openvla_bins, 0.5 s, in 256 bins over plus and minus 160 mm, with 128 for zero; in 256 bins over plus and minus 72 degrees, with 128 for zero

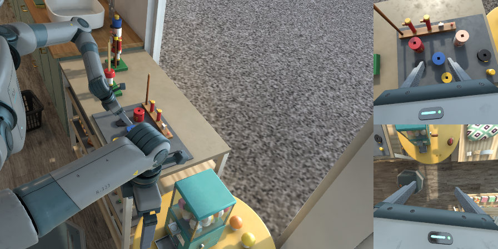R -117 228 749, -16 73 67, 33 68 -66, 128. L -303 -32 1522, 28 50 82, 51 64 -57, 78. Base. Camera 1168, 16 -73 -67

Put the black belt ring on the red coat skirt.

128 128 128 128 128 128 255 181 195 92 128 128 128 155 128 128 128
